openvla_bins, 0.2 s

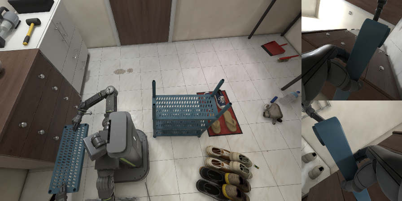R -672 245 1260, -35 90 27, 2 29 -96, 48, tips 13 13 104, 19 76 106, 5 71 105, -8 36 47, -18 35 42. L -639 653 1031, -44 -19 88, 8 96 25, 50, tips 13 -11 104, 20 -76 106, 5 -71 106, -9 -36 47, -18 -36 43. Base. Camera 1559, -3 -49 -87

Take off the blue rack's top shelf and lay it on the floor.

130 145 161 130 127 128 105 128 128 128 128 128 128 128 128 128 128 128 128 128 128 128 131 145 161 127 128 128 111 128 128 128 128 128 128 128 128 128 128 128 128 128 128 128 128 128 128
